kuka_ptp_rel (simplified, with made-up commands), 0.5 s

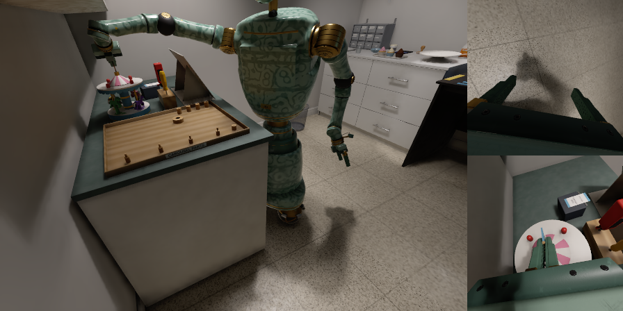R joints 133 47 -141 44 -145 126 61, 499 -675 1064, -38 -61 -69, -85 52 1, 4. L joints -43 10 -5 62 -69 -31 36, -123 392 443, 8 46 -89, 84 45 30, 110. Torso joints 237. Base. Camera 1104 468 1233, -67 -49 -55, -56 83 -6

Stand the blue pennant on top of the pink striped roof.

R: PTP_REL {A1 -0.74, A2 0.49, A3 0.50, A4 0.57, A5 0.07, A6 -0.63, A7 1.12}
R: GRIP(4.3)
L: PTP_REL {A1 -0.01, A2 -0.01, A3 0.01, A4 0.04, A5 0.04, A6 -0.01, A7 -0.06}
